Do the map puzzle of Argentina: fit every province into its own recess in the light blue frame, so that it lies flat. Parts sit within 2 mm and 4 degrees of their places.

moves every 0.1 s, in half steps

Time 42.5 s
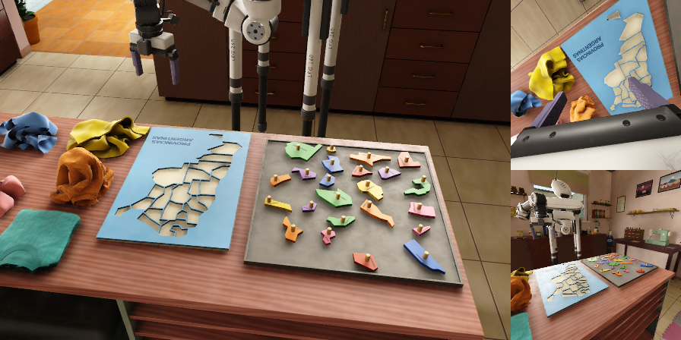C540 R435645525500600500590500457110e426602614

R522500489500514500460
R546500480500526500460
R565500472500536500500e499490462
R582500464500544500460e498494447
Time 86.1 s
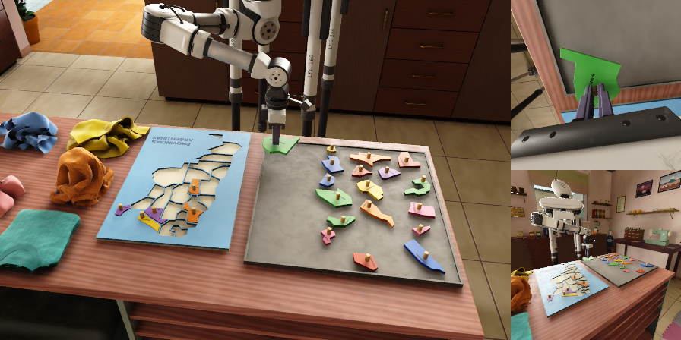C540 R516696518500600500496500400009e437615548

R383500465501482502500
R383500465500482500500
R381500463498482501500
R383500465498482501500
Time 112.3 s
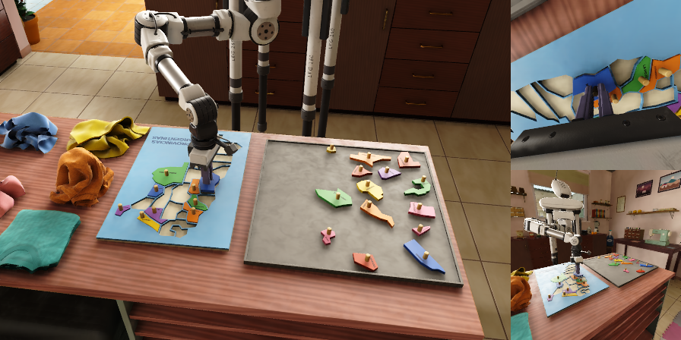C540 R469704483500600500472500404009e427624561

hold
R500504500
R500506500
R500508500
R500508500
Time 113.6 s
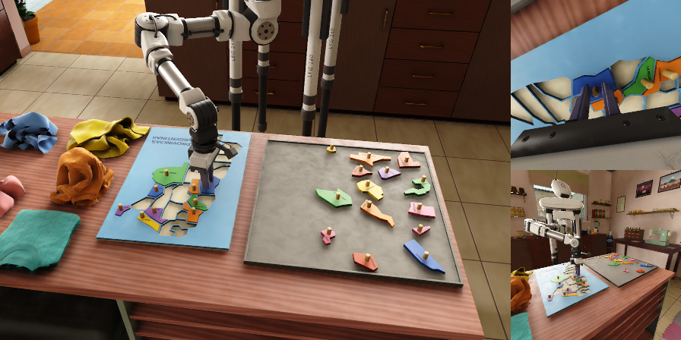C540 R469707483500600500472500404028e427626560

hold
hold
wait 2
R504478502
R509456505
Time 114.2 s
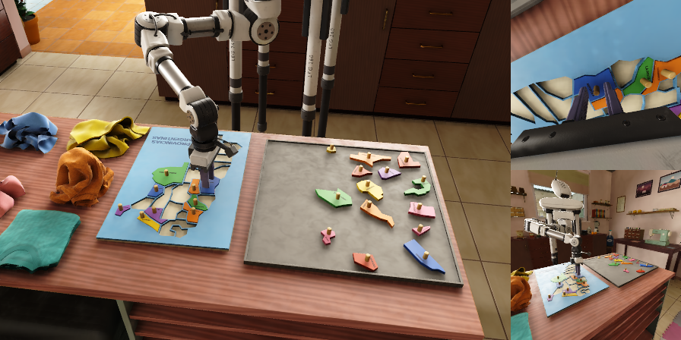C540 R470705484500600500472500404028e427625560

R527450514501502502500
R550460523500504500500
R579478533500506500500
R600490542500508500500
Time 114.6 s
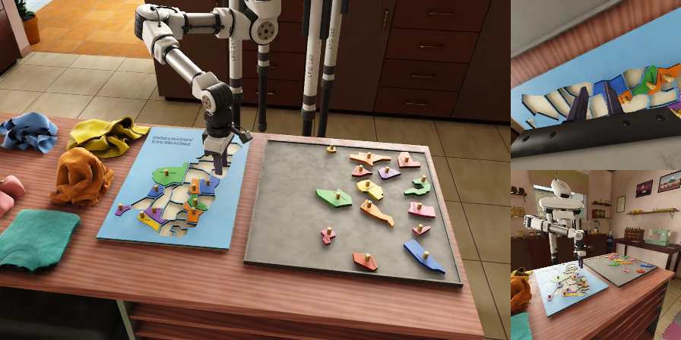C540 R482698489499600500469500405028e428620560

R612498548500508500500
R615500551502510499500
R616500552502510499500
R616500552502510499500
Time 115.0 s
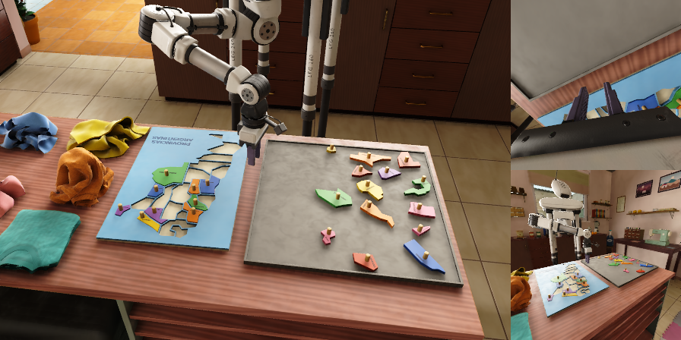C540 R505697499499600500462500407028e434617552

R616500552500508500500
R615500551500508500500
R616500549500510500500
R616500549502510499500
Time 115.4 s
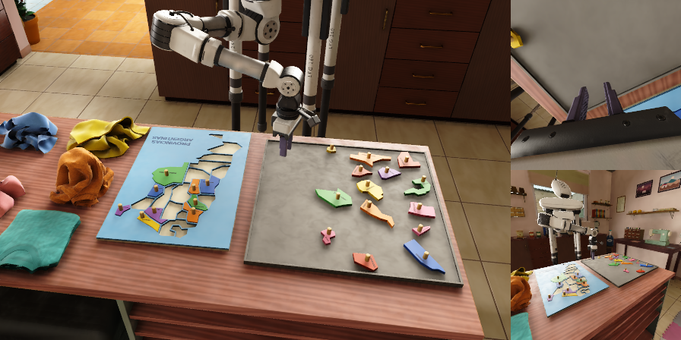C540 R529697509499600500456499410028e445616538

R616500552502510499500
R613500552502508499500
R606500547499508498500e588512437
R597502542499508498500e588512446
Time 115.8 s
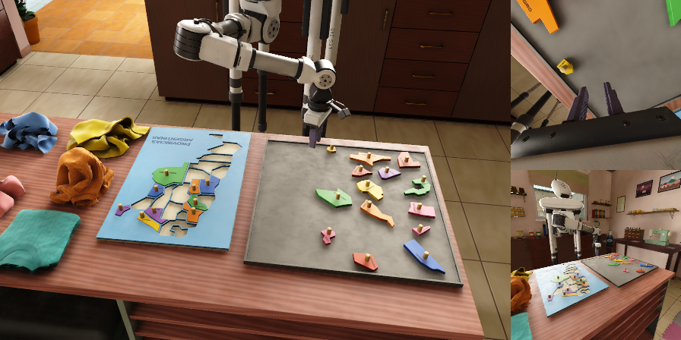C540 R552697519499600500451499413028e462617524

R581506535500508500500
R564512527
R544514518502502499500
R526512512500502497500
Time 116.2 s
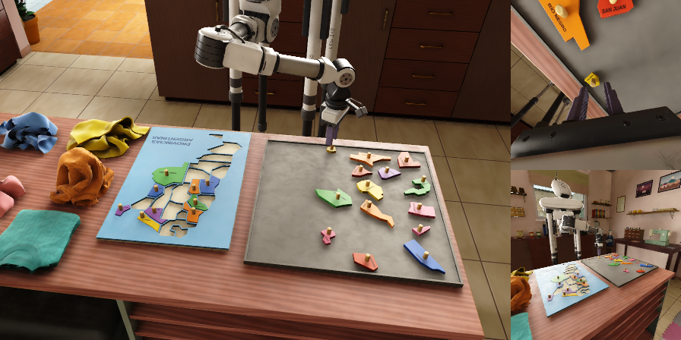C540 R563699524499600500449500414028e477618516

R511506504
hold
hold
hold
R500514500
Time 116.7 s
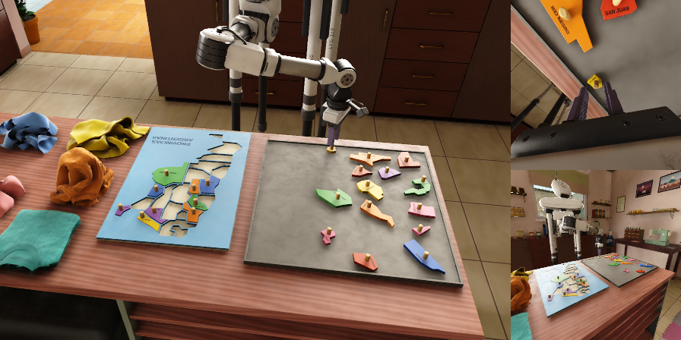C540 R565700524500600500448500415028e478619516

R500526500
R500530500
R500524500500500500472
R500514500
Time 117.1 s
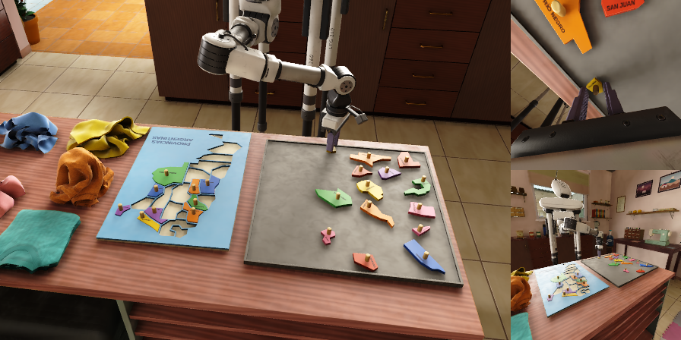C540 R565706524500600500448500415028e478622515

R500508500
hold
hold
hold
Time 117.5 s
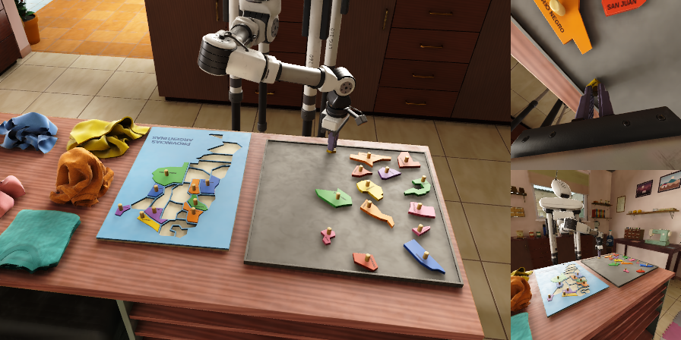C540 R565707524500600500448500415009e479622515

hold
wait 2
R493476495500504500500
R483456488500508500500
R461448475500516500500
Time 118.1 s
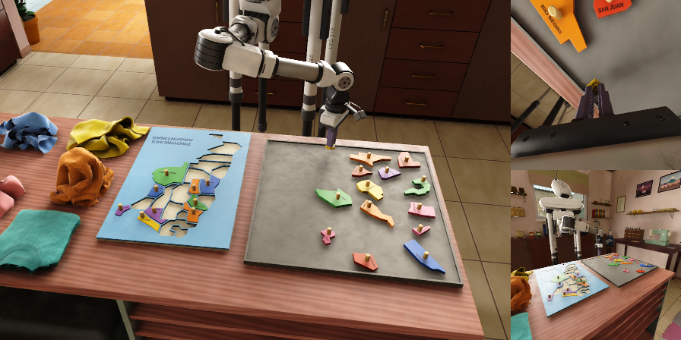C540 R563702523500600500446500416009e476620516

R440458462501526502500
R416474445501538502500
R400488435500544500500
R391496431500548500500
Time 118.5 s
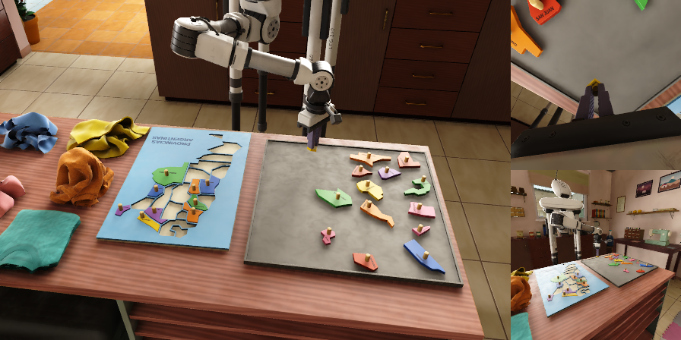C540 R544696512500600501424500435009e461616525

R390500430500548500500
R390502430498550501500
R389500428498550501500
R389500428498548501500
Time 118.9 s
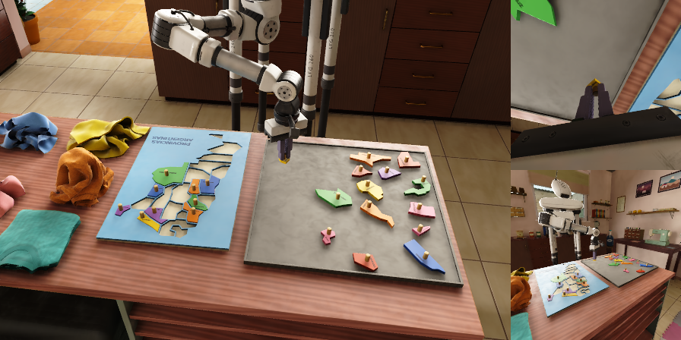C540 R522696497500600500406500465009e446615537

R390500430500548500500
R390500430500548500500
R390500430500548500500
R392500429501548502500
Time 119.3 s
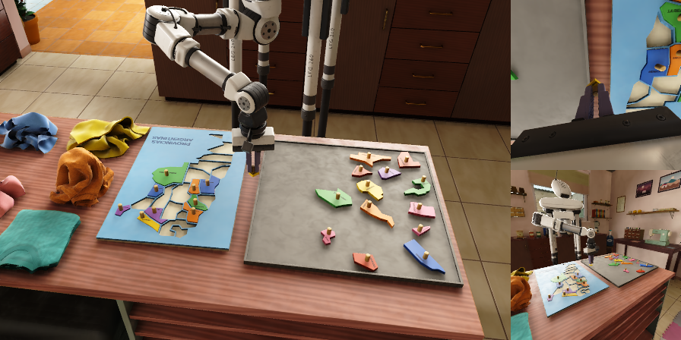C540 R499696483501600501400501499009e438615546

R390500427500548503500
R389500428498550501500
R390500430498550501500
R393500430498548501500
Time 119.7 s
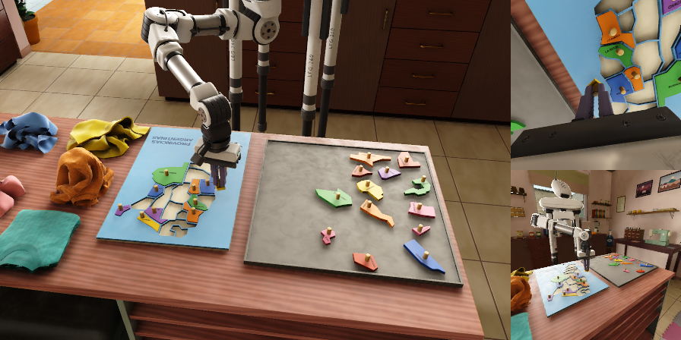C540 R476696469500600501406500534009e437617547

R397500432498544501500
R408506442500540500500
R422514450500534500500
R443528462498526501500
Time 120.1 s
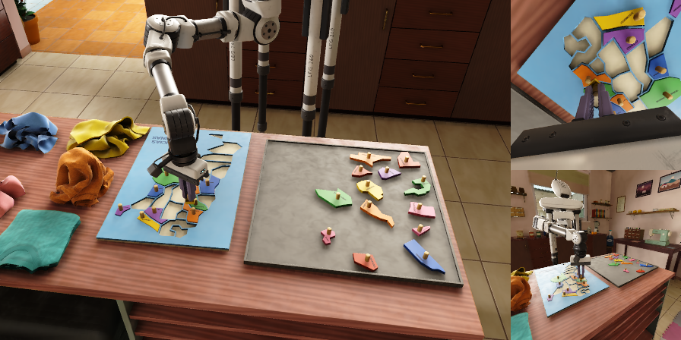C540 R458698457501600501418500558009e438621544

R461540472498518501500
R479536484498510501500
R491526492
R497512497
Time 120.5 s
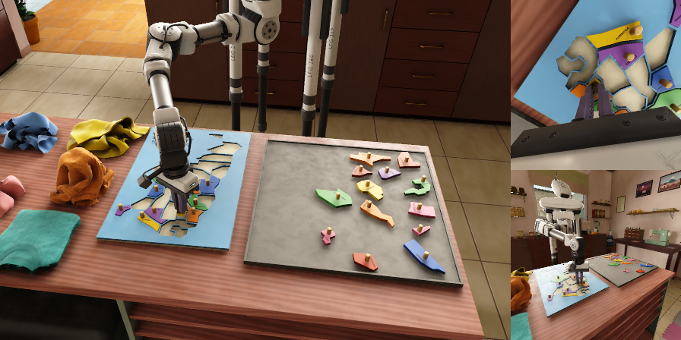C540 R454704455500600501422500563009e439626542

hold
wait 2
R500504500
R498506501
R498510501
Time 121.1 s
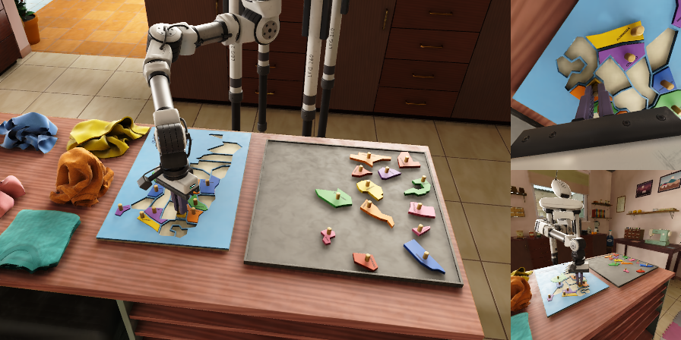C540 R453705454500600501422500563009e439627541

R500510500
hold
hold
hold
R500504500
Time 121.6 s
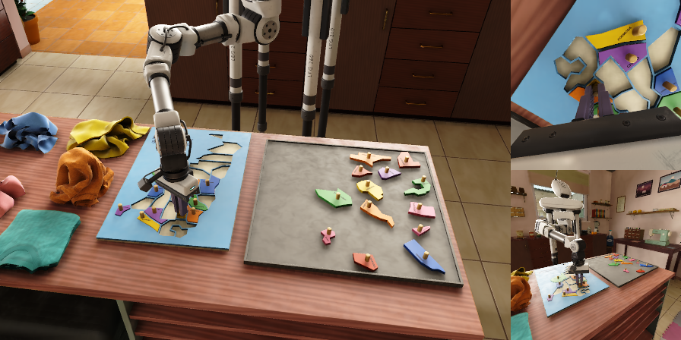C540 R453706454500600501422500563009e440627541

R500506500500500500519
R500506500
hold
hold
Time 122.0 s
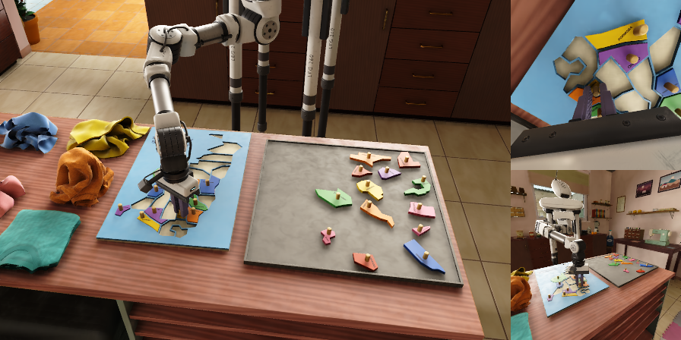C540 R453707454500600501422500563022e440628541

hold
hold
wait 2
R504478502
R511456501
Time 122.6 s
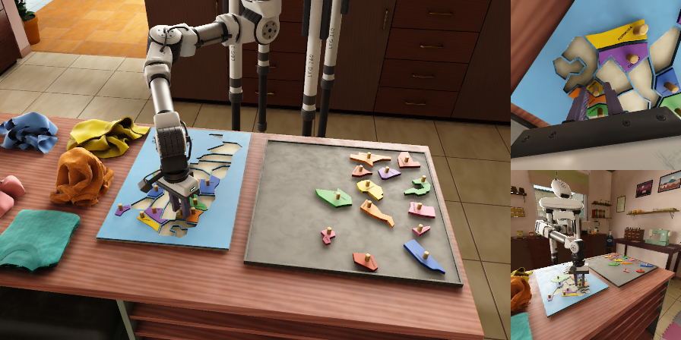C540 R454706455500600501422500563028e439627541

R533450502
R559460503
R595476505
R619490506
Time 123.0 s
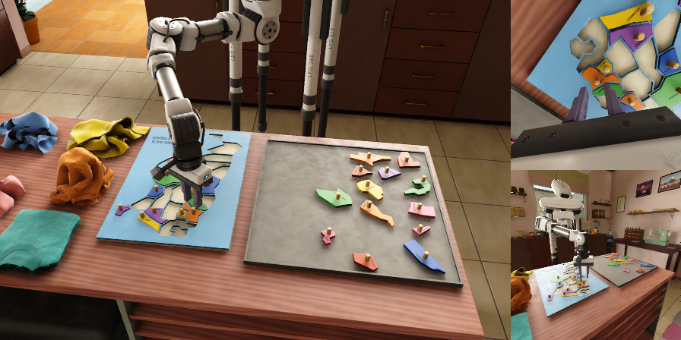C540 R465698455500600500422500563028e441621540

R633498507
R634500506
R637500506
R637500506
